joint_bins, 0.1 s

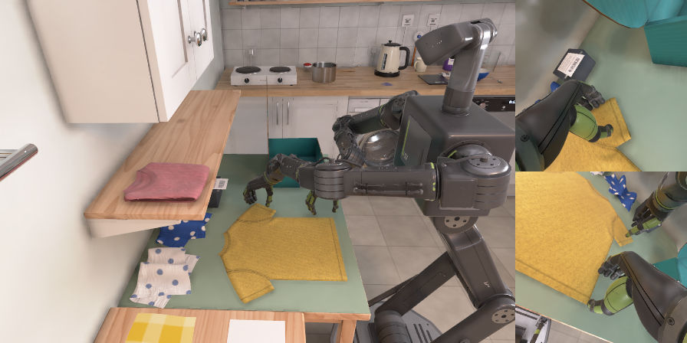R joints 42 49 -80 141 19 -95 85, 309 -145 864, -11 -1 -99, 99 -2 -11, 56, tips 15 11 124, 21 81 125, 4 83 125, -13 84 122, -27 85 109. L joints 80 -15 -110 53 62 -44 54, 539 -198 865, 0 0 -100, -85 53 0, 43, tips 15 -18 125, 21 -76 125, 4 -76 125, -13 -77 122, -27 -79 109. Torso joints 458. Base. Camera 489 863 1625, 5 -86 -51, -100 -4 -3

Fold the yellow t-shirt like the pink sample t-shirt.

126 129 126 129 122 130 129 128 128 138 128 128 122 128 128 127 128 128 126 128 128 125 128 126 128 130 126 127 128 127 117 128 128 128 128 128 128 128 128 128 128 128 128 128 128 128 128 128 128 128
